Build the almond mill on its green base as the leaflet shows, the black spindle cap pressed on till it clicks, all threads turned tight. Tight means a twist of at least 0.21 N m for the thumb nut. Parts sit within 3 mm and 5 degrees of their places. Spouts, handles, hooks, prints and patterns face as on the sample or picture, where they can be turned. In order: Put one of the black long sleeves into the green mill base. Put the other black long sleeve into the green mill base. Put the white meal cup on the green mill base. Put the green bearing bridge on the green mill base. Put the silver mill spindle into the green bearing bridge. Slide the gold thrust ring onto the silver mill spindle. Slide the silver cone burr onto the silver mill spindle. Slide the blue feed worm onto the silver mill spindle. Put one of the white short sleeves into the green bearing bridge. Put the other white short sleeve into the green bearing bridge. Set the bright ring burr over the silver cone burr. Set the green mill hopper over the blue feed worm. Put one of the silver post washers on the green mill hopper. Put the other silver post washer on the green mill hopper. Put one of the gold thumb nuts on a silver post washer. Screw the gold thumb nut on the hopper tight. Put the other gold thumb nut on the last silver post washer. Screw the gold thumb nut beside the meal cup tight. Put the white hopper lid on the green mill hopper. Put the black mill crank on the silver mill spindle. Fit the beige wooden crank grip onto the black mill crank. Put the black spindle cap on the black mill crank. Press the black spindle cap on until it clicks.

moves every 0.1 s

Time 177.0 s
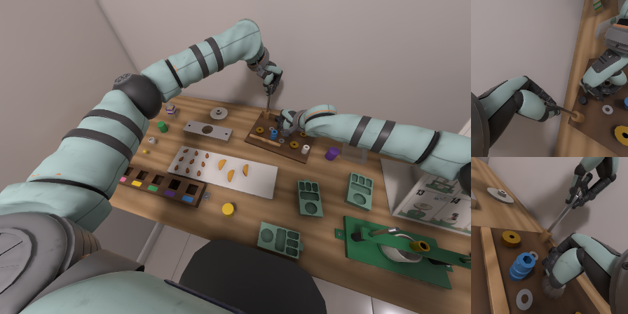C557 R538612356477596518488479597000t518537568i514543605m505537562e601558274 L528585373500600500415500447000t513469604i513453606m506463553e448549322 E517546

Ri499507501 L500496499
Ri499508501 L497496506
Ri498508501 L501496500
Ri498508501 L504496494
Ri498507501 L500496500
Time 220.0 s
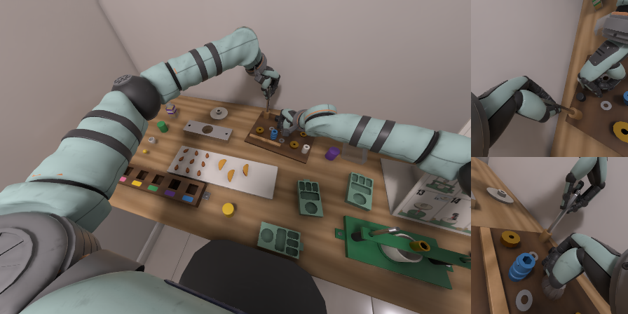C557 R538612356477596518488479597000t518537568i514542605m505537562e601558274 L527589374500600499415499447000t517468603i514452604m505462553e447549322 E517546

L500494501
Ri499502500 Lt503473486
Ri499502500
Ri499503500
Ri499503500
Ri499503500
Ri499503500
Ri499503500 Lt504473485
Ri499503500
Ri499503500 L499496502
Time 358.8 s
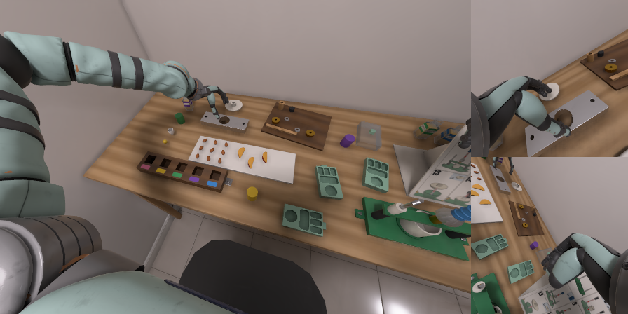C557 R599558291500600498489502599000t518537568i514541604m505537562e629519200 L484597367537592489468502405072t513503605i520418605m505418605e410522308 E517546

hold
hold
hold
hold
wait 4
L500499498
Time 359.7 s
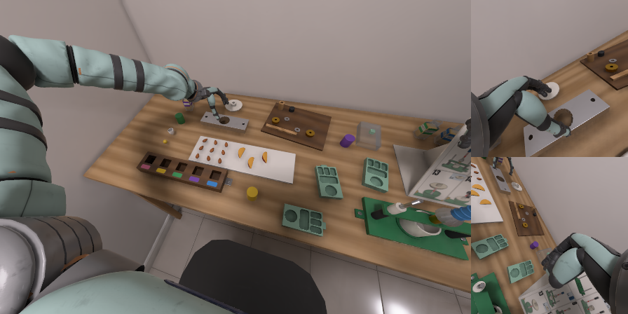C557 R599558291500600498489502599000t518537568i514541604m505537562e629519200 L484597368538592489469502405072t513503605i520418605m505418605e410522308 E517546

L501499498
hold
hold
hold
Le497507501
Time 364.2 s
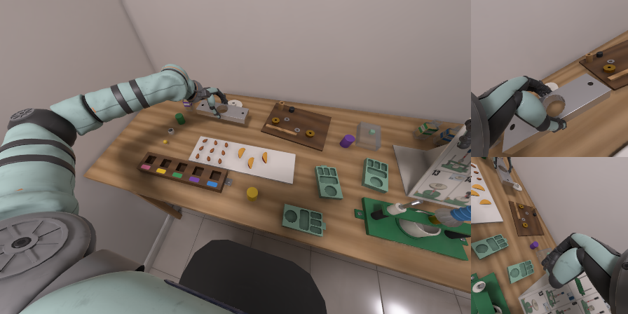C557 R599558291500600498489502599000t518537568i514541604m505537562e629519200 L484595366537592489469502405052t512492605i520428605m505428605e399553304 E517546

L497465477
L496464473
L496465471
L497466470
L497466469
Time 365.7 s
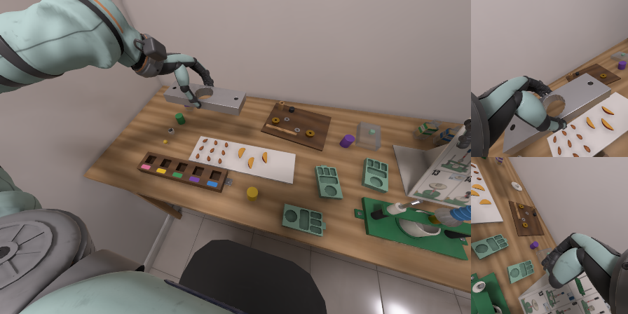C557 R599558291500600498489502599000t518537568i514541604m505537562e629519200 L480556331537592489469502405052t512492605i520428605m505428605e386527288 E517546

hold
hold
B499496500
B497488500
B494479500
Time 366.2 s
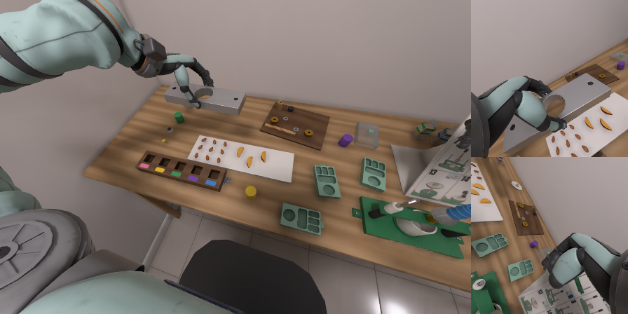C557 R599558291501600497489503599000t518537568i514541604m505537562e630519200 L480556331538592489469502405052t512492605i520428605m505428605e387527288 E517546

B492470500
B490462500
B488455501
B486450501
Lt505467492i498517498 B485445500
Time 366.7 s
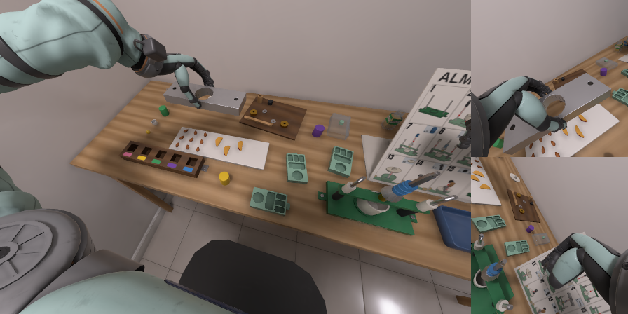C557 R599558291501600498489502599000t518537568i514541604m505537562e627519201 L480556331538592489468502405052t512492605i520428605m505428605e384527290 E517546

B484441500
B483438501
B483435501
L501497498 B482434500
Lt502467492 B482435500
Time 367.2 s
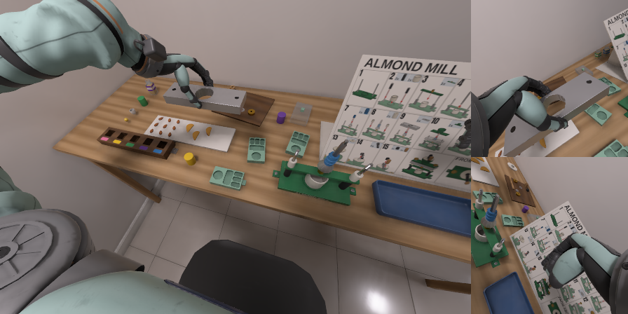C557 R599558291500600498489502599000t518537568i514541604m505537562e626519202 L480556331537592489469502405052t515492605i519428605m505428605e383527290 E517546

B483437500
B484440500
Lt501467492 B485444501
B486448501
B488454500
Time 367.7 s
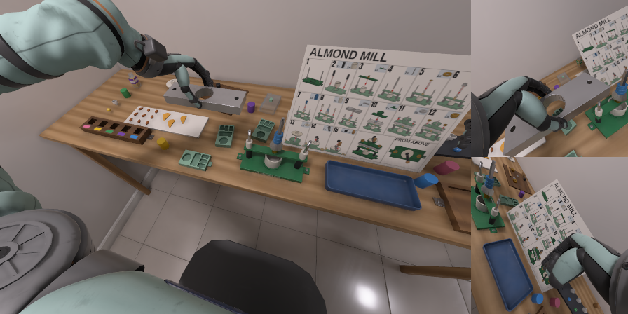C557 R599558291500600498489502599000t518537568i514541604m505537562e626519202 L480556332537592489468502405052t514492605i519428605m505428605e384527290 E517546

B490461500
B492469500
B493477500
Lt501467492 B496486500
B498494500
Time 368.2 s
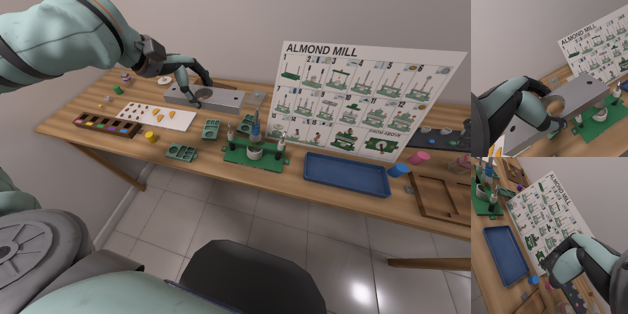C556 R599558291500600498489502599000t518537568i514541604m505537562e628520201 L480556332537592489469502405052t513492605i519428605m505428605e385527289 E517546

hold
hold
hold
hold
hold
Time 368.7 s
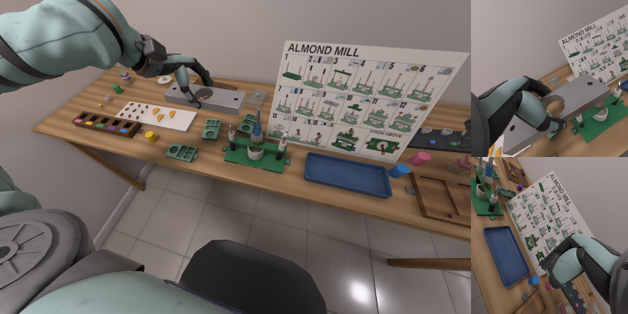C557 R599558291500600498489502599000t518537568i514541604m505537562e629519200 L480556331537592489469502405052t512493604i519428605m505428605e387527288 E517546

L508494497
L516493497
L526495496500499500500
L535497494500498500500
L542498493
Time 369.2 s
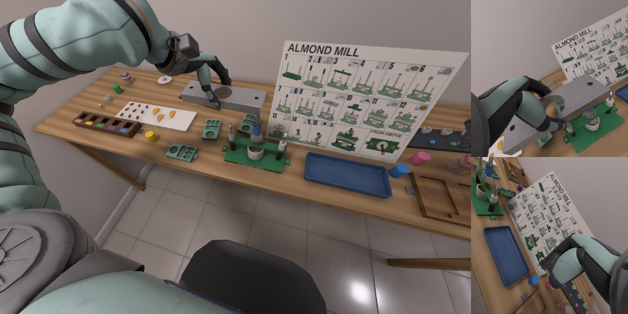C557 R599558291501600498489502599000t518537568i514541604m505537562e629519200 L494555330537592490470501405052t512493604i519428605m505428605e396530300 E517546

L543498492500499500500
L540498492
L534498493501499499500
L523501495
L511504496
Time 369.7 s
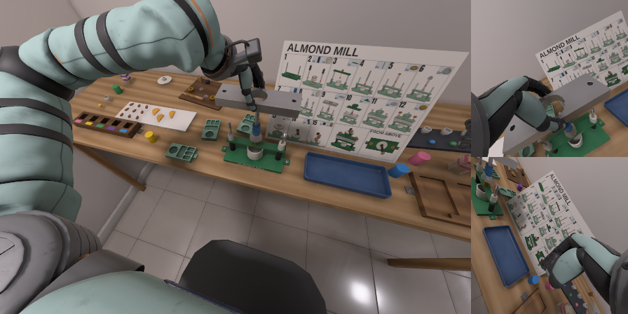C557 R599558291500600498489502599000t518537568i514541604m505537562e629519200 L512556327538592491472502404052t512493604i519428605m505428605e414531313 E517546

L503502498
hold
hold
L499497498500499500500
hold
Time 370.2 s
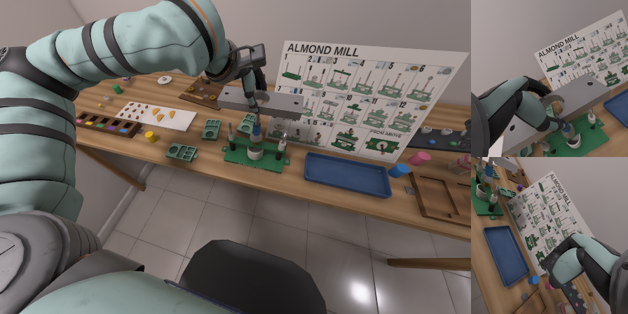C557 R599558291500600498489502599000t518537568i514541604m505537562e629519200 L513557327538592491472502404052t512493604i519428605m505428605e416532314 E517546

L499497499
hold
hold
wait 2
L498507499500501499500
L496518500499502499500
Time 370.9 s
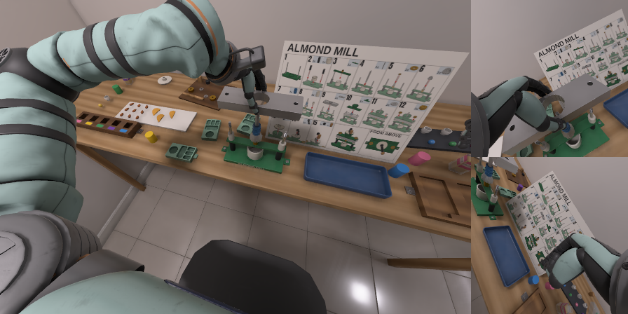C557 R599558291500600498489502599000t518537568i514541604m505537562e629519200 L513559327538592491472502404052t512493604i519428605m505428605e415533314 E517546

L497525500499501499500
L498527499
L499523499
L499517499
L499508498
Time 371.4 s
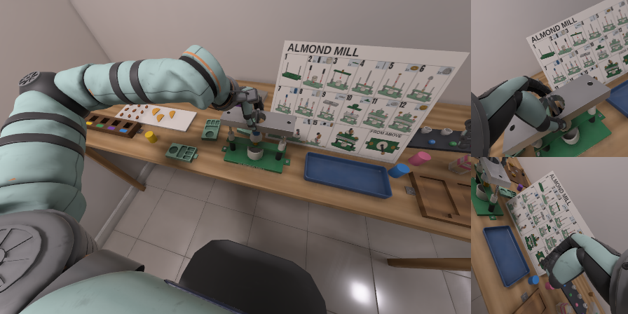C557 R599558291500600498489502599000t518537568i514541604m505537562e629519200 L512573327539592489471501404052t512493604i519428605m505428605e414542314 E517546

hold
hold
hold
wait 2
L498497500
hold
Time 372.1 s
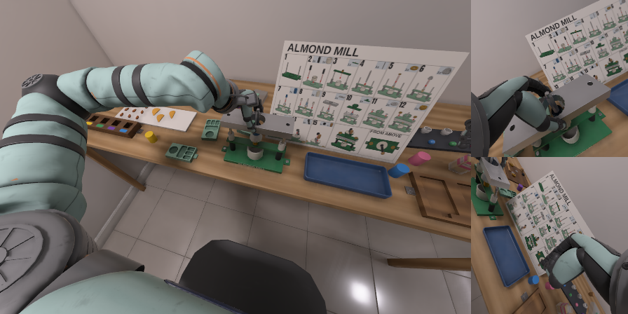C557 R599558291500600498489502599000t518537568i514541604m505537562e629519200 L512574327539592489471501404052t512493604i519428605m505428605e414543314 E517546

hold
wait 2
L500499498
L500501498
L499501499
L499501499
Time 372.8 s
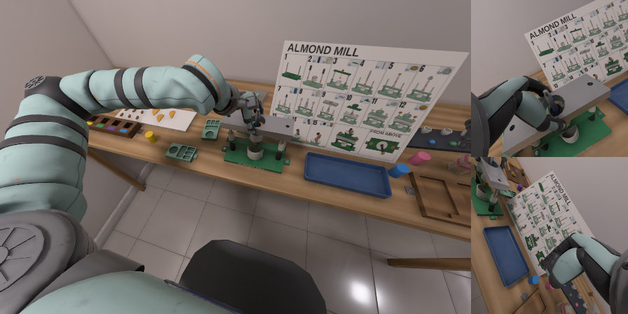C557 R599558291500600498489502599000t518537568i514541604m505537562e629519200 L512576327539592489471501404052t512493604i519428605m505428605e414543314 E517546

L499501499
L499501499
L499502499
hold
hold
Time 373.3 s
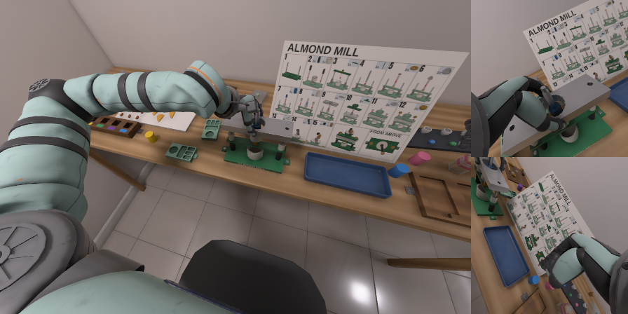C557 R599558291500600498489502599000t518537568i514541604m505537562e629519200 L512578327539592489471501404052t512493604i519428605m505428605e414545314 E517546

hold
L499502499t504466492i500517498
L499506499
L499504499
L499500500
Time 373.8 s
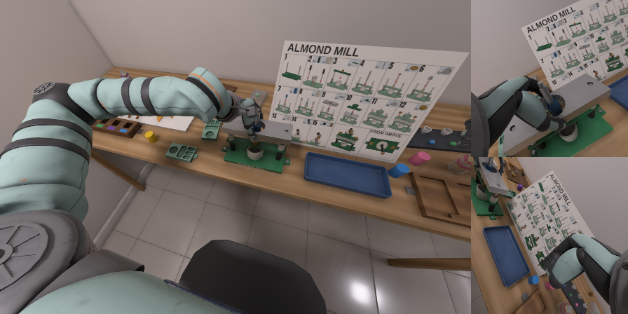C557 R599558291500600498489502599000t518537568i514541604m505537562e629519200 L512580327539592489471501404052t513493605i520428605m505428605e414547314 E517546

hold
L498498499
hold
L499498498
hold
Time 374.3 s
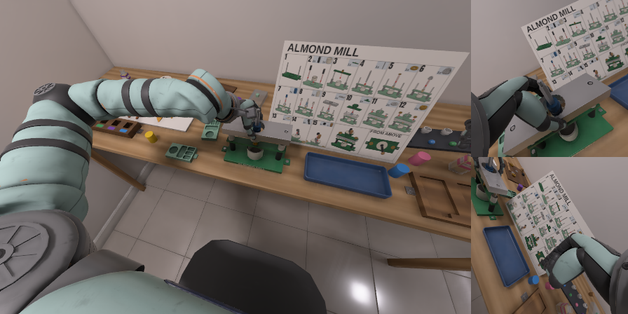C557 R599558291500600498489502599000t518537568i514541604m505537562e629519200 L512581327539592489471501404052t513493605i520428605m505428605e413547314 E517546

L500498498
L500499498
L500501499
L499506500
L499511500
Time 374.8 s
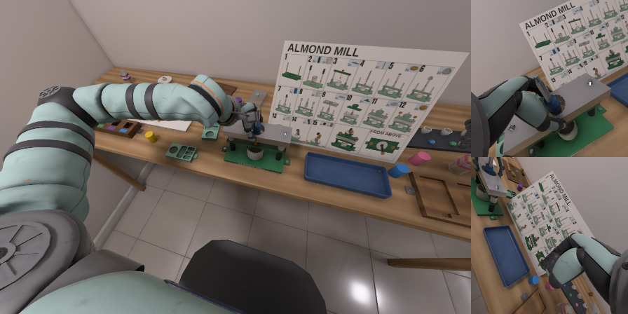C557 R599558291500600498489502599000t518537568i514541604m505537562e629519200 L512584327539592489471501404052t513493605i520428605m505428605e414549314 E517546

L499510499
L499508499t502474496i499512499m500513498
L499504499t501491500i500504500m500504500
Lt500501500i500499500m500499500
Lt500501500i500499500m500499500
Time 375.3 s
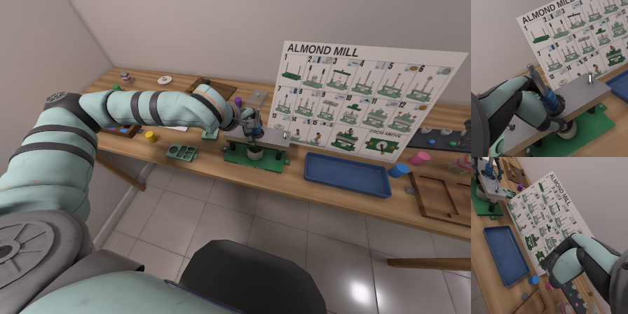C557 R599558291500600498489502599000t518537568i514541604m505537562e629519200 L512588327539592490471501404055t513495605i520427605m505427605e414552314 E517546

Lt500501500i500498500m500498500
Lt500502500i500498500m500498500
Lt500505499i500495500m500495500
Lt500504500
L499498499t500502500i500499500m500499500
Lt500499500i500502500m500502500
hold
Lt500498500
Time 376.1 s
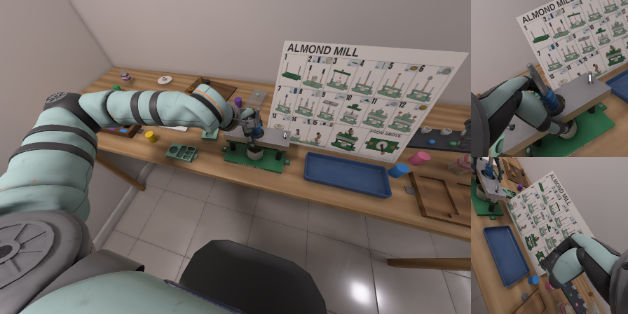C557 R599558291500600498489502599000t518537568i514541604m505537562e629519200 L512588327539592489471501404061t513498604i520424605m505424605e413552314 E517546

hold
L499497499
L497490500
L494483501
L491478501
L489474502
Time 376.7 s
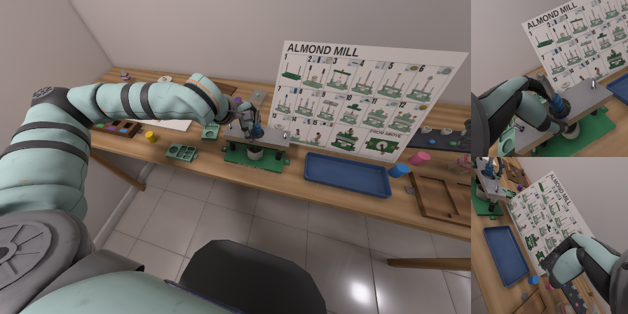C557 R599558291500600498489502599000t518537568i514541604m505537562e629519200 L510581328539592490471501404060t513497604i520424605m505424605e411547313 E517546

L486468503
L484462503501500501500
L477464501501500503500
L469470498502500506500
L461478497502500509500
